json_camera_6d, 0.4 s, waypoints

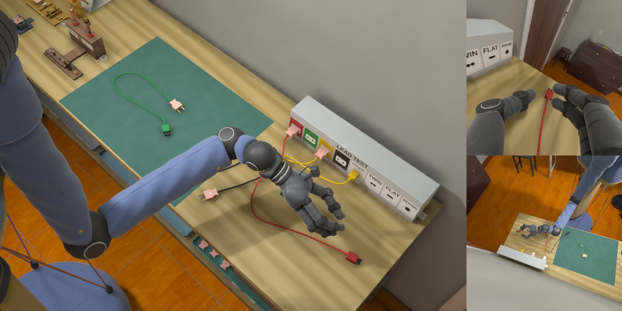R 266 168 1298, 76 64 15, -33 58 -74, 29, tips 0 -27 176, 15 25 178, -15 25 178. Base. Camera 1261, 0 -56 -83
{"arm": {"position": [0.266, 0.168, 1.298], "rotation": [0.563, -0.511, -0.650, -0.334, 0.578, -0.744], "gripper": 0.029, "thumb": [0.000, -0.027, 0.176], "index": [0.015, 0.025, 0.178], "middle": [-0.015, 0.025, 0.178]}, "base": [0.000, 0.000, 0.000]}

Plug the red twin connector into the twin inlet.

{"arm": {"position": [0.292, 0.218, 1.292], "rotation": [0.559, -0.484, -0.673, -0.394, 0.559, -0.729], "gripper": 0.029, "thumb": [0.000, -0.027, 0.176], "index": [0.015, 0.025, 0.178], "middle": [-0.015, 0.025, 0.178]}, "base": [0.000, 0.000, 0.000]}
